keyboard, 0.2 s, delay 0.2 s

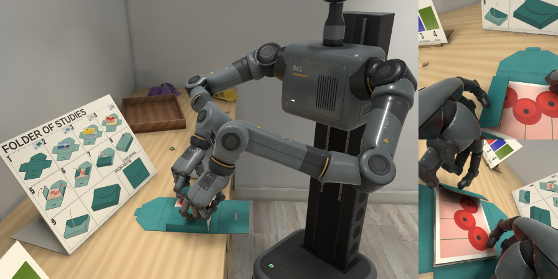R -73 569 902, -1 100 0, -74 0 -67, 34, tips 17 11 112, 27 80 113, 6 44 75, -12 33 68. L -25 542 763, 11 95 29, 77 -26 58, 35, tips 17 -11 113, 27 -82 114, 6 -44 75, -12 -33 67. Base. Camera 585, -1 40 91, 100 3 0

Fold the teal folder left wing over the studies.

L> d2 f6 w8 i4 l1 x1
